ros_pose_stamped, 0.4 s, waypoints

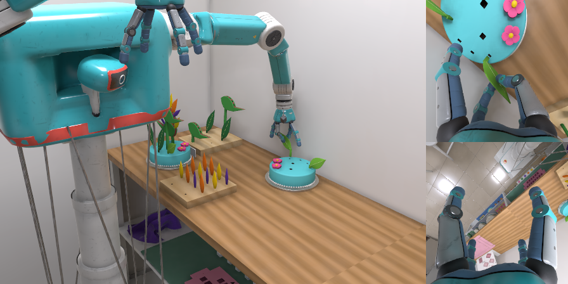R 419 21 604, 0 0 -100, 0 100 0, 126, tips 0 -73 123, 72 0 123, 0 72 123, -72 0 123. L -32 772 126, 9 2 -100, 0 -100 -2, 0, tips 0 6 122, 75 0 122, 0 -5 122, -75 0 122. Base. Camera 1095 -338 738, -77 53 -37, 57 82 -1
right_pose: {position: {x: 0.4185, y: 0.0212, z: 0.6039}, orientation: {x: 0.000, y: -1.000, z: 0.000, w: 0.001}}
right_gripper: {position: 0.1261}
right_thumb: {thumb_x: 0.0000, thumb_y: -0.0726, thumb_z: 0.1232}
right_index: {index_x: 0.0724, index_y: 0.0000, index_z: 0.1233}
right_middle: {middle_x: 0.0000, middle_y: 0.0724, middle_z: 0.1233}
right_ring: {ring_x: -0.0724, ring_y: 0.0000, ring_z: 0.1233}
left_pose: {position: {x: -0.0322, y: 0.7722, z: 0.1256}, orientation: {x: -0.999, y: -0.001, z: -0.044, w: 0.012}}
left_gripper: {position: 0.0000}
left_thumb: {thumb_x: 0.0000, thumb_y: 0.0062, thumb_z: 0.1219}
left_index: {index_x: 0.0753, index_y: 0.0000, index_z: 0.1218}
left_middle: {middle_x: 0.0000, middle_y: -0.0051, middle_z: 0.1222}
left_ring: {ring_x: -0.0751, ring_y: 0.0000, ring_z: 0.1220}
base: {forward: 0.0000, left: 0.0000, turn_left: 0.000}

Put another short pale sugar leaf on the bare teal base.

right_pose: {position: {x: 0.4182, y: 0.0211, z: 0.6040}, orientation: {x: 0.000, y: -1.000, z: 0.000, w: 0.000}}
right_thumb: {thumb_x: 0.0000, thumb_y: -0.0725, thumb_z: 0.1232}
right_middle: {middle_x: 0.0000, middle_y: 0.0723, middle_z: 0.1233}
left_pose: {position: {x: -0.0324, y: 0.7692, z: 0.1213}, orientation: {x: -0.999, y: -0.001, z: -0.044, w: 0.012}}
left_thumb: {thumb_x: 0.0000, thumb_y: -0.0111, thumb_z: 0.1098}
left_index: {index_x: 0.0753, index_y: 0.0000, index_z: 0.1214}
left_middle: {middle_x: 0.0000, middle_y: 0.0196, middle_z: 0.1023}
left_ring: {ring_x: -0.0750, ring_y: 0.0000, ring_z: 0.1221}
